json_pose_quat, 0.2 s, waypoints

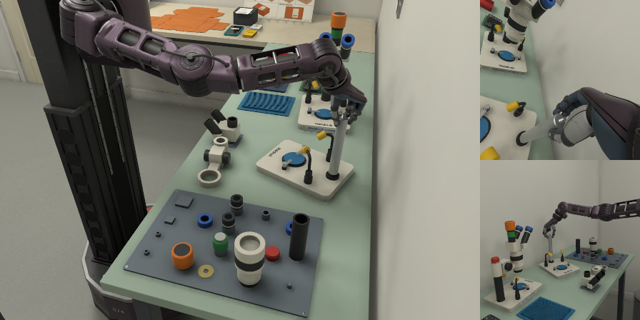R 683 -79 191, 0 0 -100, 70 71 0, 20, tips 12 23 105, 20 56 105, 4 56 105, -9 36 47, -18 35 43. Base. Camera 672 -918 651, -23 78 -59, 96 28 0
{"arm": {"position": [0.683, -0.079, 0.191], "rotation": [0.002, 0.381, 0.924, -0.002], "gripper": 0.020, "thumb": [0.012, 0.023, 0.105], "index": [0.020, 0.056, 0.105], "middle": [0.004, 0.056, 0.105], "ring": [-0.009, 0.036, 0.047], "little": [-0.018, 0.035, 0.043]}, "base": [0.000, 0.000, 0.000]}

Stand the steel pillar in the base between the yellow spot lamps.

{"arm": {"position": [0.682, -0.078, 0.191], "rotation": [0.001, 0.381, 0.925, -0.002], "gripper": 0.029, "thumb": [0.012, 0.017, 0.105], "index": [0.020, 0.063, 0.105], "middle": [0.004, 0.062, 0.105], "ring": [-0.009, 0.036, 0.048], "little": [-0.018, 0.034, 0.044]}}
